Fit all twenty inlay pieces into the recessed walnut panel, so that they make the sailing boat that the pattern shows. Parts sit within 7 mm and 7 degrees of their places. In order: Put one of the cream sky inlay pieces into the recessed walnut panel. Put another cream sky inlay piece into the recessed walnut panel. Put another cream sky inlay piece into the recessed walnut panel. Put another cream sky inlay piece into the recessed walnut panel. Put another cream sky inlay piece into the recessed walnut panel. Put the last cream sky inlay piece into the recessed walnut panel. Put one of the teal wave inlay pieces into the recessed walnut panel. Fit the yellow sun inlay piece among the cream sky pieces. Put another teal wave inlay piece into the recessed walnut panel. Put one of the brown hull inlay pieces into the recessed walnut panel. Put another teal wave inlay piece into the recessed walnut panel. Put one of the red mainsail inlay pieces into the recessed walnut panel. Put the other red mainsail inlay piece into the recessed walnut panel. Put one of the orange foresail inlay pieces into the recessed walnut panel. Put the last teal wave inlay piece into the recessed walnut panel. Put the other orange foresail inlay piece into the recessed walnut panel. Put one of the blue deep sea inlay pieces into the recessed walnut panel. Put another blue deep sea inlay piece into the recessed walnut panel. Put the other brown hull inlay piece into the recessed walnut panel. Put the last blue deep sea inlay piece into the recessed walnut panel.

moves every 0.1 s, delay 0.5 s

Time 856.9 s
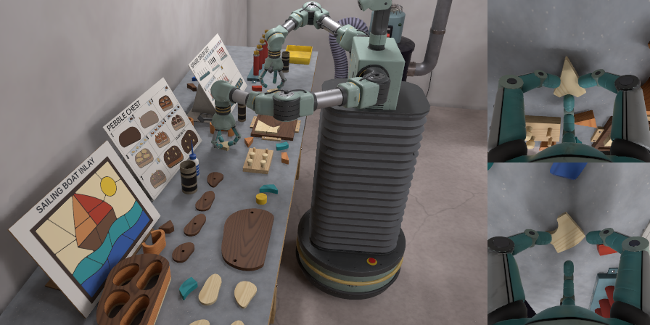C532 R535726783500600500428500569057t500464638i532518638m468518638e584651831 L478733655500600500459500591030t500524632i520489632m480489632e536668614

L550477549500475500500
L547480553500474499500
L545481555500474499500
L541481558500473499500
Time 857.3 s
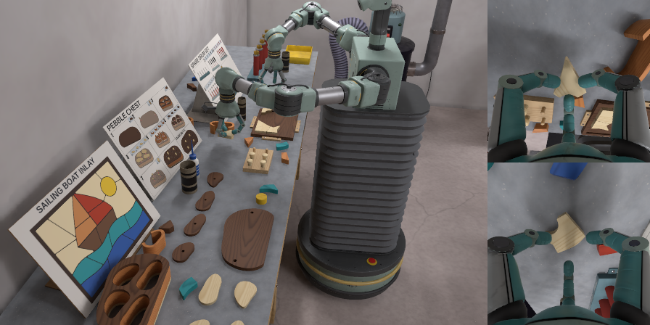C532 R535726783500600500428500569057t500464638i532518638m468518638e584651831 L486719661500600500447500585030t500524632i520489632m480489632e537661612

L538482560500473500500e486503549
L534487563500473500500e487505555
L531497562501474500500
L523517551501479500500
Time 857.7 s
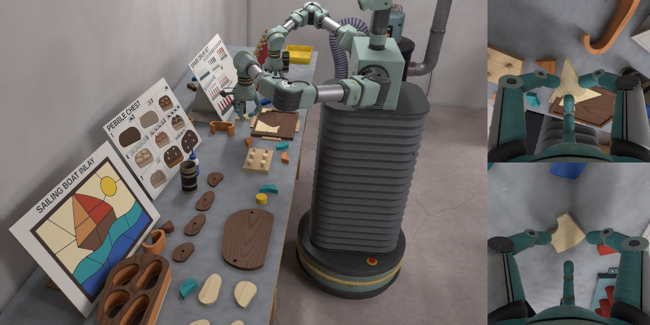C532 R535726783500600500428500569057t500464638i532518638m468518638e584651831 L505710682500600500421500562030t500524632i520489632m480489632e535659619

L515536535501486500500
L508546518
L504544506500497500500
L502533500
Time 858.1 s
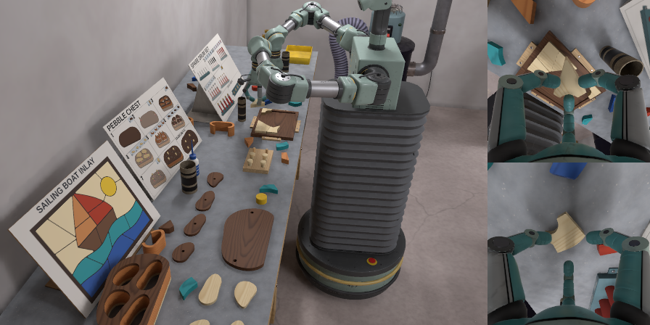C532 R535726783500600500428500569057t500464638i532518638m468518638e584651831 L516706702499600499407500536030t500524632i520489632m480489632e530660637

L501521498
L501510499501500500500
L501503499i499502499m501502499
hold
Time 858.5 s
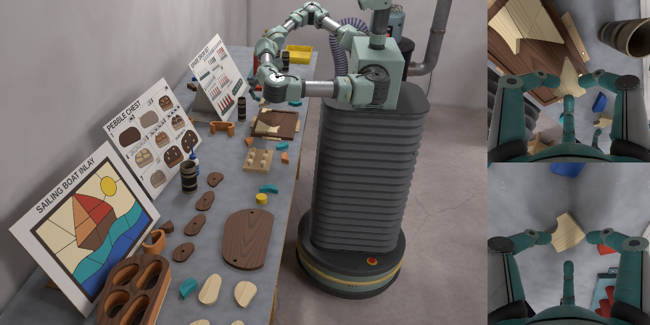C532 R535726783500600500428500569057t500464638i532518638m468518638e583651831 L521718714500600499402500520030t500524632i520489632m480489632e529671645

hold
hold
L502500498
L502501498500500501500
